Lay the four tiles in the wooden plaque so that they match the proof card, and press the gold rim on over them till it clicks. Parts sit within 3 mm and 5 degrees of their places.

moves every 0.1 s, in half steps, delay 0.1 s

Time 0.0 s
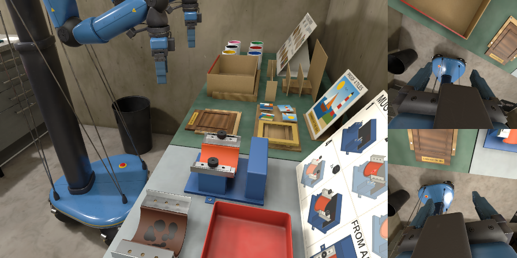C531 R471579458500600500504500400094e397544478 L494573543500600500505500400094e422532572

hold
B502498499
B506491496
B512482491
B518474487
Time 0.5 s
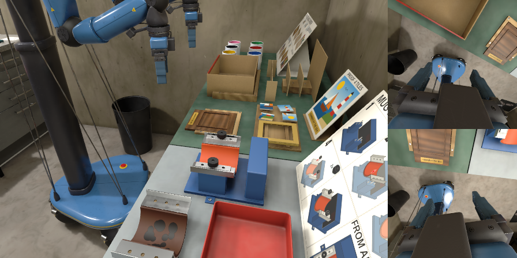C531 R472578456500600499503499400094e398544476 L495572540501600500504500400094e423532570

B523467483
B526460481
B529455479
R499500498 B531453477
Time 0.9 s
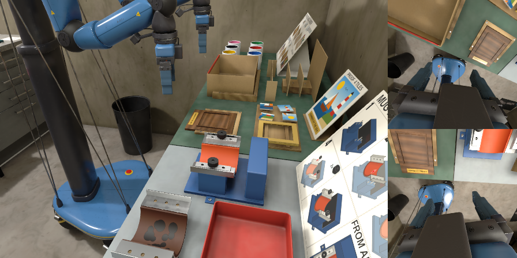C531 R480579430500600500497500400094e407544455 L509573513500600500498500400094e439533547

B532452476
B532452476
B530455477
B527459479
